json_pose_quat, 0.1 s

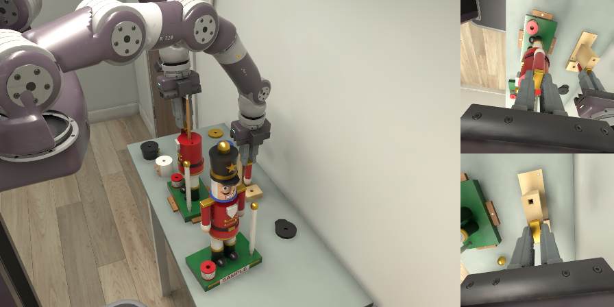R 541 -12 113, 0 6 -100, 100 0 0, 15. L 382 45 239, 1 -21 -98, 100 3 0, 15. Base. Camera 117 -797 780, 34 73 -59, 91 -42 1
{"right": {"position": [0.541, -0.012, 0.113], "rotation": [0.021, -0.707, -0.706, -0.020], "gripper": 0.015}, "left": {"position": [0.382, 0.045, 0.239], "rotation": [0.076, 0.693, 0.714, -0.071], "gripper": 0.015}, "base": [0.000, 0.000, 0.000]}

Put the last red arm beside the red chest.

{"right": {"position": [0.541, -0.012, 0.112], "rotation": [0.020, -0.707, -0.706, -0.020], "gripper": 0.011}, "left": {"position": [0.382, 0.045, 0.237], "rotation": [0.067, 0.694, 0.714, -0.067], "gripper": 0.010}}
